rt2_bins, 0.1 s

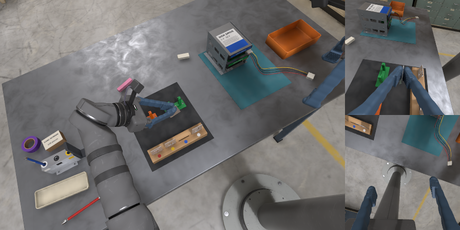R 327 -94 306, 0 0 -100, 19 -98 0, 124. L 603 135 135, -26 -76 -60, -95 32 0, 0. Camera 358 313 709, 35 -26 -90, -72 -69 -8

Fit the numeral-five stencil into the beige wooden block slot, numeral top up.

0 128 128 128 128 128 128 0 118 131 124 132 128 128 254
